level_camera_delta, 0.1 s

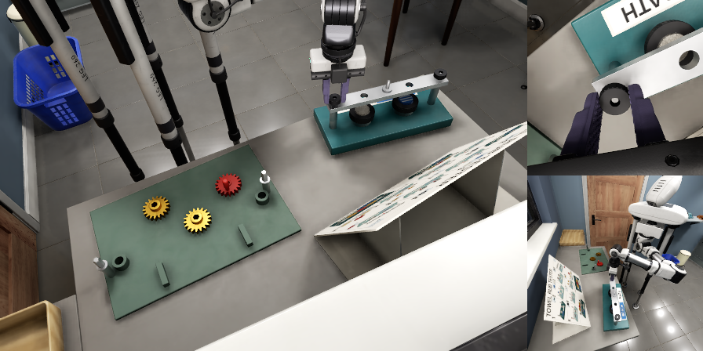R 104 627 678, 0 100 0, 100 0 1, 27. Camera 1580, -8 80 59, 100 10 0

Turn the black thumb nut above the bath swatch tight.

R500504500500487500512
